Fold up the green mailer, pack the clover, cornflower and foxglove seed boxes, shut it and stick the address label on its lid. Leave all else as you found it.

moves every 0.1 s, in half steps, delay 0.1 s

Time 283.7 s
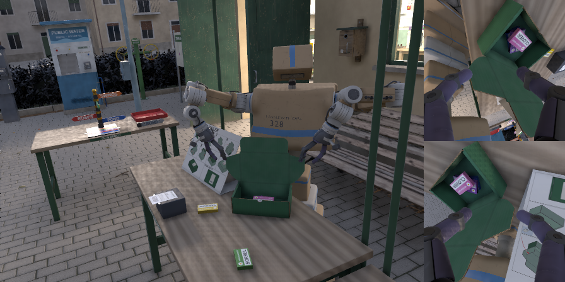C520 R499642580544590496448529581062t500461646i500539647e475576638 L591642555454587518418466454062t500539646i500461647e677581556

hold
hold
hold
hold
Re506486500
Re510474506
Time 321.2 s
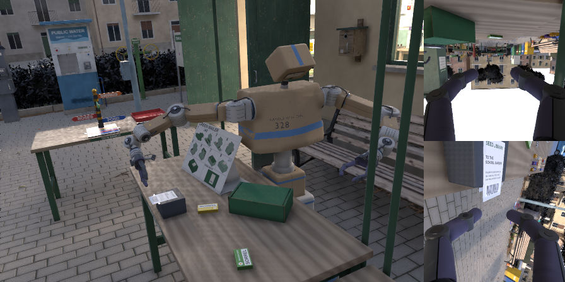C520 R413664579536552423523415453033t500475646i500525647e450607641 L629659544418531452552505414044t500531646i500470647e708624630

R506522492
hold
hold
hold
hold
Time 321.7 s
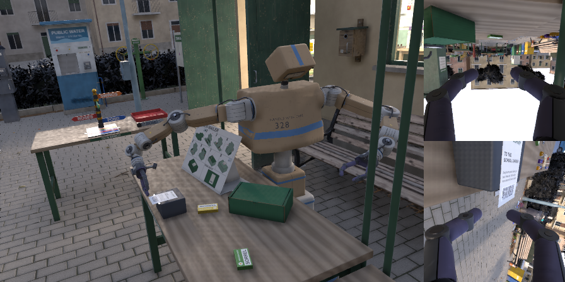C520 R414674576535553423522415452033t500475646i500525647e450612638 L629659544418531452552505414044t500531646i500470647e708624630

R502496501
R504496499500502500500
R504496499
hold
hold
R504498501
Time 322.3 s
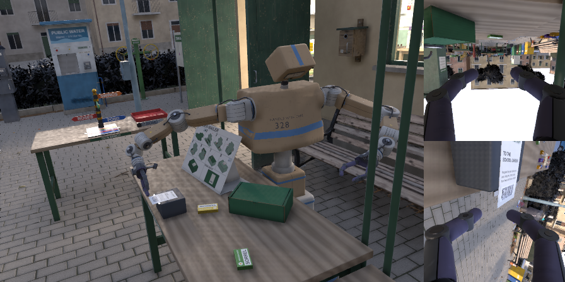C520 R414674575535553423521415451033t500475646i500525647e450612639 L629659544418531452552505414044t500531646i500470647e708624630

R513506486
R521514471498500501500
R524512467
R521504469
R517498472
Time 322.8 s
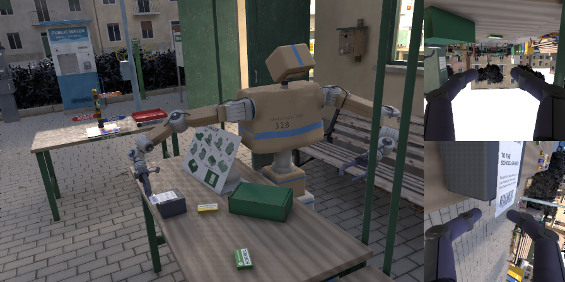C520 R418677569535553422522415452033t500475646i500525647e451613639 L629659544418531452552505414044t500531646i500470647e708624630

R515498473
R510498485
hold
hold
hold
Rt500505500i500495500
